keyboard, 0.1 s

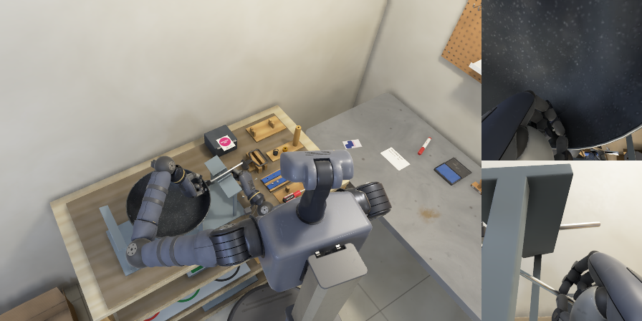R -35 1368 998, -83 30 48, 5 -81 59, 0, tips 18 40 105, 19 54 107, 7 45 63, -11 43 56, -22 42 51. L -126 1298 909, 70 46 55, 4 -79 61, 0, tips 18 -36 105, 19 -53 107, 7 -44 70, -10 -40 63, -21 -39 57. Base. Camera 1478, 1 78 62, 100 -2 0

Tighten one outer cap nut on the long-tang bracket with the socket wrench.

R> f1 k3 q2 l2 L> i3 e2 j2 little 0 -1 -1
